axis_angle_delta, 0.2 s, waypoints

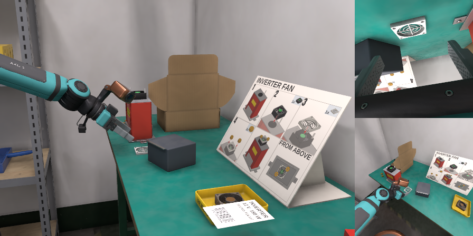R 544 -132 71, 64 -41 -65, 54 84 0, 96. Camera -136 -1016 411, 70 67 -25, 69 -72 0

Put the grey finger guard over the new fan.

position: 0.7 -0.8 -2.0; rotation: -0.39 -0.88 -0.27 0.4
